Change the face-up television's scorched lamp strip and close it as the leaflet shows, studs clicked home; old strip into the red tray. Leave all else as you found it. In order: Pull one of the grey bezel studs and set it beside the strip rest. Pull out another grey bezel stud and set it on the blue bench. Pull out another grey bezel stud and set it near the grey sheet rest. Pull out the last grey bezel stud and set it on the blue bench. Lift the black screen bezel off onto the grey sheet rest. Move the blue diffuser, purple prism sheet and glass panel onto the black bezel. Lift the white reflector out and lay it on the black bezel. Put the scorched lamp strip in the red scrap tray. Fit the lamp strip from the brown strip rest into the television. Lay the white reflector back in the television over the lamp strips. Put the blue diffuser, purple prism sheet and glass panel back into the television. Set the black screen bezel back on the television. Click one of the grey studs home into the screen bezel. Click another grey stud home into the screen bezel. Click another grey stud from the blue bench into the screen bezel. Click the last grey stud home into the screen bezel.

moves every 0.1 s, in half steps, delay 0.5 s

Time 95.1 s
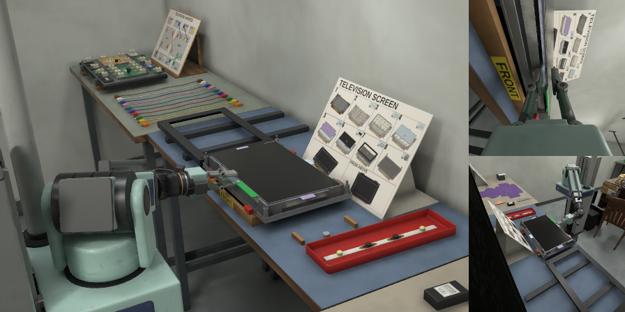C524 R483687643589514543513401506016e431669596

hold
hold
hold
R482496507497500506532
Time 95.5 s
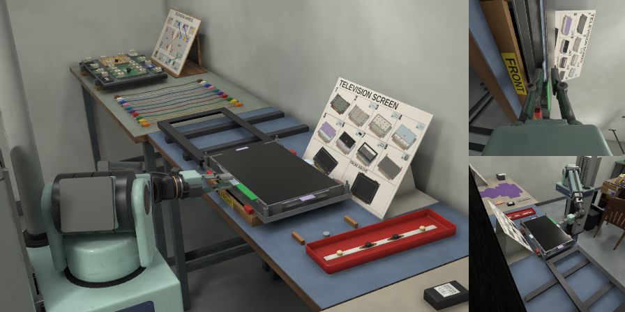C524 R479687641589514543513401506016e428669594

R465490518493500513500
R451480547487500527500
R445470575483500537500
R445462598480498545500
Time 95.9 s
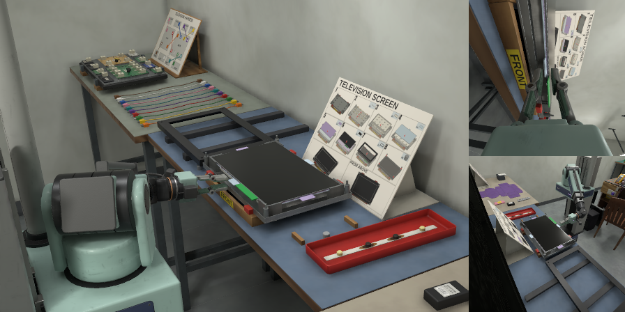C524 R476687640589514543513401506016e426669593

R443458610477498548500
R444458616476498550500
R445462620476498550500
R448470626477498548500
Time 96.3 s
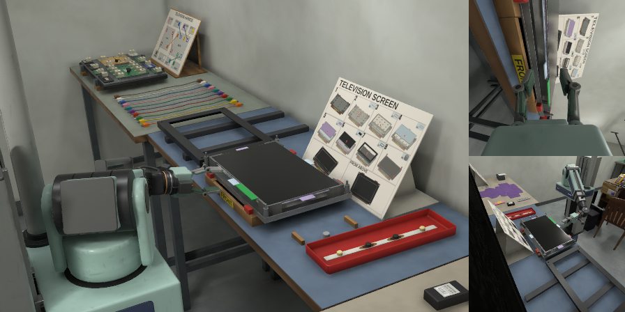C524 R471685645587526541523403511048e422662598

R451478634479498550500
R455486641479500550500
R456490649477500548500
R459494651477500548500
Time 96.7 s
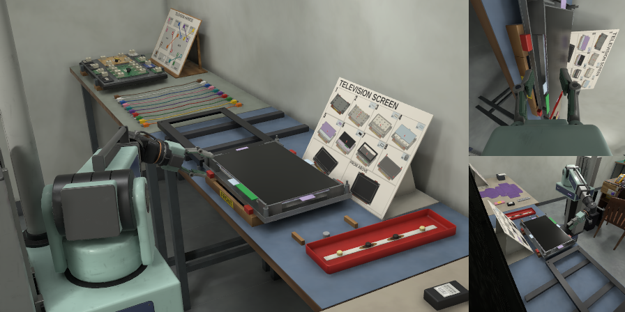C524 R462679661577552536546414523048e420645616

R459496654477498548500
R459498654479500550500
R459498654479500550500
R459498654477500548500
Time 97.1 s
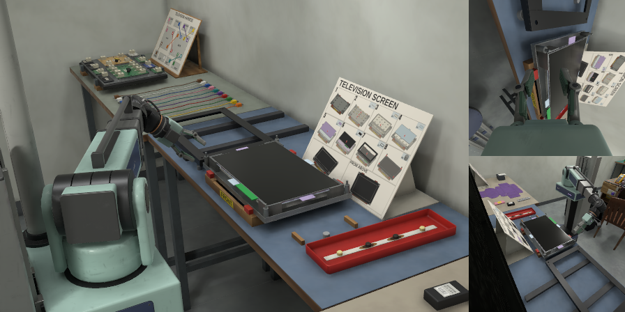C524 R454676682561574529566432532048e421633641

R459498654477500548500
R459498654477498548500
R460498653479500547500
R465506637482500544500
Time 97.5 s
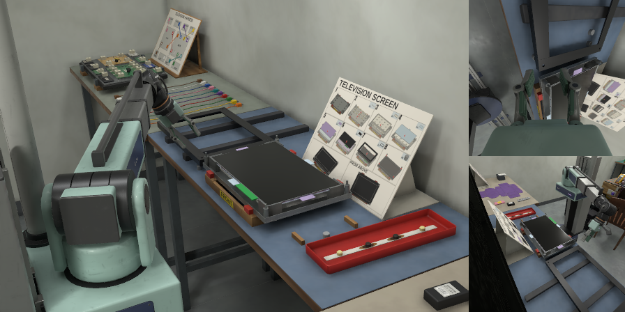C524 R448676706540590519581455539048e425625670

R470520615484500535500
R479536575490500524500
R487546541
R496538516
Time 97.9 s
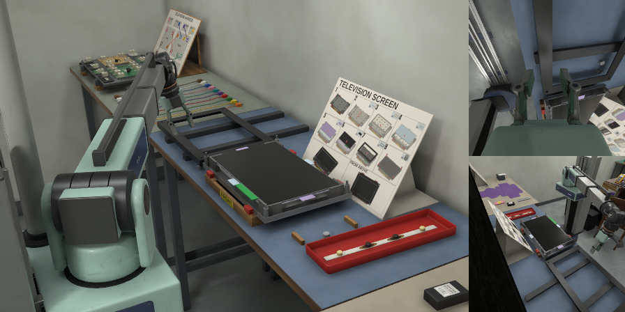C524 R441676729517598507588482543048e431620700

hold
hold
hold
hold
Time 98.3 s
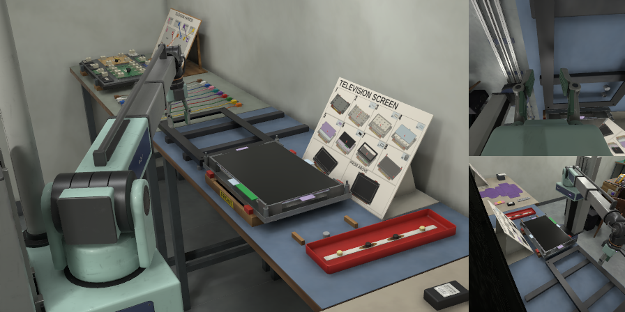C524 R437680743501600500590499544048e436623718

hold
R501516501
R501532501499498501500
R501544501
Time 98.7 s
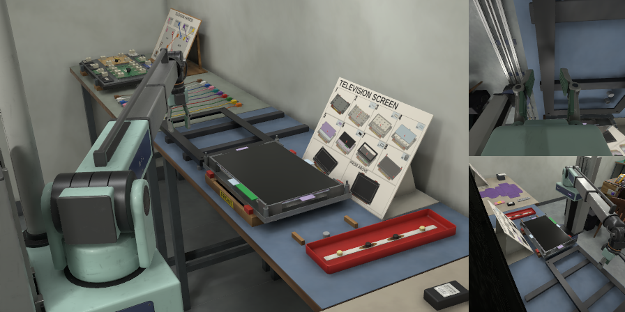C524 R437683744501600500590499544048e436626719

R501544501
R500534500
R500526500
hold
hold
